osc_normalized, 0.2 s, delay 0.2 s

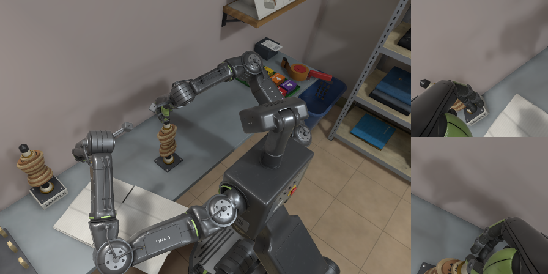R 454 63 265, 0 0 -100, 98 -21 0, 6, tips 27 44 120, 24 65 126, 6 65 125, -10 40 66, -22 39 60. L 447 369 283, 0 0 -100, -100 0 0, 60, tips 15 -9 124, 23 -84 125, 7 -84 125, -10 -40 66, -21 -39 59. Base. Camera -205 618 1123, 42 -52 -74, -73 -68 6

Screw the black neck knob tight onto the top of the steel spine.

[0.002, 0.000, -0.001, 0.000, 0.000, 0.000, 1.00, 0.016, 0.096, -0.036, -0.006, -0.038, -0.014, -0.005, -0.040, -0.019, 0.000, 0.000, -0.016, 0.005, 0.007, -0.013, 0.000, 0.000, 0.000, 0.000, 0.000, 0.000, -0.26, 0.000, 0.000, 0.000, 0.000, 0.000, 0.000, 0.000, 0.000, 0.000, 0.000, 0.000, 0.000, 0.000, 0.000, 0.000, -0.002, -0.001, -0.001]
